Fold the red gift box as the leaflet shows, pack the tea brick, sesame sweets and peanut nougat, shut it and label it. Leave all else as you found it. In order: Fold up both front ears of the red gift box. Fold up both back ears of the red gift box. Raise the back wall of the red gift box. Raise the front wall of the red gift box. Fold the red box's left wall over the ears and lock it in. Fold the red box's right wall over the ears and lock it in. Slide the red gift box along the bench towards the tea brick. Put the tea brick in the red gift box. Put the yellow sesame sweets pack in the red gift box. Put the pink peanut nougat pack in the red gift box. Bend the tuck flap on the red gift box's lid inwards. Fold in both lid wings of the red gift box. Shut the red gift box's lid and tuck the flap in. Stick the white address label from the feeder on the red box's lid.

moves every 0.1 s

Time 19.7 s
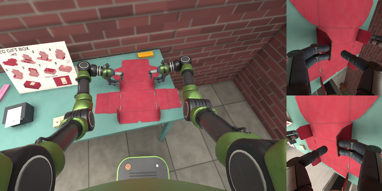C560 R515683391440580495580560506026t500476630i512519630m488519630e557632309 L460683386560580504580440506025t500524629i512481630m488481630e431636299

R469508495500500505500i500505502 L531509501501500495500i500497500m500495502
R471513496i500504501 L530513500m500496501
R474518496 L526518500
R479521497 L522522500
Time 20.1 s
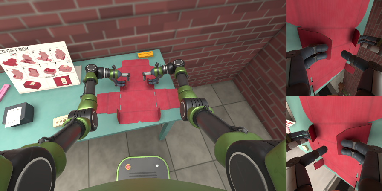C560 R503688390436577495576564506031t500476630i512524632m488523631e553631310 L472687387564577505577436506030t500524629i512477631m488475632e435636300

R484523497 L516523501m500500499
R489522498 L512522500
R493516498i500500499 L507516500
R496509497500500499500i500499499 L504509499500500501500m500501499
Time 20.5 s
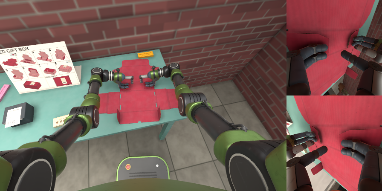C560 R499694390436577495576564506030t500476630i512523631m488523631e551627315 L476694388564577505576436506030t500524629i512477631m488476631e436634303

R500501496499498493500 L500501498498501506500
R504494496497497487500 L496493497495503512500i500499500
R509488497496497483500 L492487496494503517500
R513483498497497481500i500501501 L488483495494503519500
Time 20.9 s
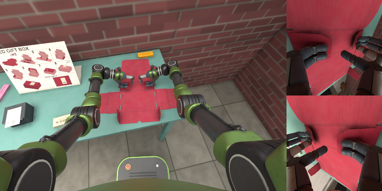C560 R500694389447584492584554507030t500476630i512523630m488523631e549629312 L475693387554584500584446506030t500524629i512477631m488477630e437634301

R515484496497497480500 L485485494494502519500
R517487497497498480500 L483488495493502519500m500501500
R519492498496498479500 L482492496493502520500
R520495500496499479500 L481495497492502520500
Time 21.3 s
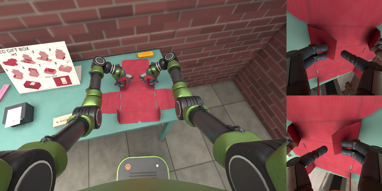C560 R506690389469594487594532508031t500476630i512524631m488523631e548630312 L469690386533594492594468507030t500524629i512477631m488477630e439634303

R521498500496499479500i500499500 L480498497492501520500
R521501499496499480500t500504500i500495500m500496500 L479501496493501519500t500496500i500504500m500504500
R523504498496499481500t500505500m500495500 L477504494493501518500t500495500i500505500m500505500
R524506498496499484500t500505500i500494500m500495500 L477506494494501515500t500495500i500505500m500505500
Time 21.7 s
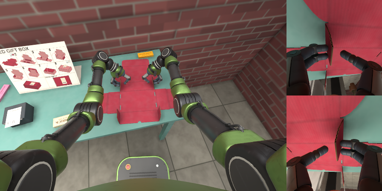C560 R514690388492598482599509508025t500478630i512521631m488521631e546627314 L461690384511598483599491508024t500521629i512479631m488480630e440632305

R518504499497500489500t500505500i500494500m500495500 L483504496496500510500t500495500i500505500m500505500
Rt500505500i500494500m500495500 L491502498498500505500t500495500i500505500m500505500
Rt500505500i500494500m500495500 Lt500495500i500505500m500505500
Rt500505500i500494500m500495500 L500499498t500495500i500505500m500505500
